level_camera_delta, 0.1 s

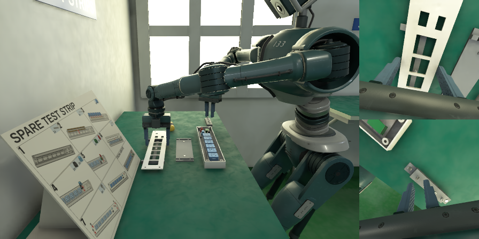R 156 341 1182, 1 100 0, -84 1 55, 20. L -93 379 901, 0 100 0, 100 0 0, 75. Base. Camera 402, 0 30 96, 100 0 0

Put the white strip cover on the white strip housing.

L500500500500500500486 B500500500
